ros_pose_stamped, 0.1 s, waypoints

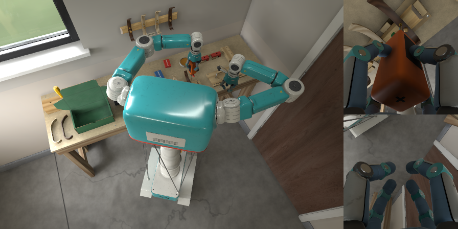R 308 -282 246, 0 0 -100, 29 -96 0, 24, tips 0 -18 123, 19 0 123, 0 19 123, -18 0 124. L 449 -54 222, -1 0 -100, 57 -82 0, 35, tips 0 23 122, 24 0 122, 0 -25 122, -24 0 122. Base. Camera -547 -102 1363, 48 9 -88, 20 -98 1
right_pose: {position: {x: 0.3080, y: -0.2820, z: 0.2464}, orientation: {x: 0.989, y: 0.147, z: 0.000, w: 0.001}}
right_gripper: {position: 0.0243}
right_thumb: {thumb_x: 0.0000, thumb_y: -0.0185, thumb_z: 0.1231}
right_index: {index_x: 0.0185, index_y: 0.0000, index_z: 0.1234}
right_middle: {middle_x: 0.0000, middle_y: 0.0192, middle_z: 0.1235}
right_ring: {ring_x: -0.0181, ring_y: 0.0000, ring_z: 0.1237}
left_pose: {position: {x: 0.4487, y: -0.0543, z: 0.2222}, orientation: {x: -0.955, y: -0.297, z: 0.005, w: 0.000}}
left_gripper: {position: 0.0345}
left_thumb: {thumb_x: 0.0000, thumb_y: 0.0234, thumb_z: 0.1222}
left_index: {index_x: 0.0241, index_y: 0.0000, index_z: 0.1224}
left_middle: {middle_x: 0.0000, middle_y: -0.0245, middle_z: 0.1224}
left_ring: {ring_x: -0.0240, ring_y: 0.0000, ring_z: 0.1223}
base: {forward: 0.0000, left: 0.0000, turn_left: 0.000}

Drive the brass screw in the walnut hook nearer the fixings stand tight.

right_pose: {position: {x: 0.3077, y: -0.2818, z: 0.2470}, orientation: {x: 0.990, y: 0.143, z: -0.002, w: 0.000}}
right_gripper: {position: 0.0233}
right_thumb: {thumb_x: 0.0000, thumb_y: -0.0181, thumb_z: 0.1231}
right_index: {index_x: 0.0186, index_y: 0.0000, index_z: 0.1233}
right_middle: {middle_x: 0.0000, middle_y: 0.0193, middle_z: 0.1239}
right_ring: {ring_x: -0.0182, ring_y: 0.0000, ring_z: 0.1236}
left_pose: {position: {x: 0.4483, y: -0.0551, z: 0.2112}, orientation: {x: -0.954, y: -0.300, z: 0.003, w: 0.004}}
left_gripper: {position: 0.0204}
left_thumb: {thumb_x: 0.0000, thumb_y: -0.0121, thumb_z: 0.0966}
left_index: {index_x: -0.0214, index_y: 0.0000, index_z: 0.0820}
left_middle: {middle_x: 0.0000, middle_y: 0.0219, middle_z: 0.0811}
left_ring: {ring_x: 0.0220, ring_y: 0.0000, ring_z: 0.0813}
base: {forward: -0.0004, left: 0.0000, turn_left: 0.000}
